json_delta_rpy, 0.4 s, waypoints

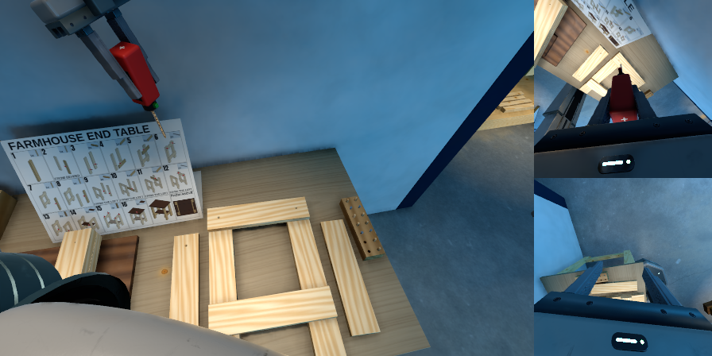R 471 -402 370, 0 0 -100, -98 -21 0, 94. L 472 392 509, 0 -31 -95, 99 -9 3, 42. Base. Head 19 53. Camera 128 20 801, 57 20 -80, 32 -95 0

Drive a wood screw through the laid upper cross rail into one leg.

{"right": {"position": {"x": -1.7, "y": 3.5, "z": 2.1}, "rotation": {"roll": -0.3, "pitch": -0.1, "yaw": 0.0}}, "left": {"position": {"x": -2.5, "y": 4.0, "z": 0.7}, "rotation": {"roll": -0.4, "pitch": -0.1, "yaw": 0.0}, "grip": 0.25}, "base": {"forward": -0.6, "left": 1.0, "turn_left": 0.0}}
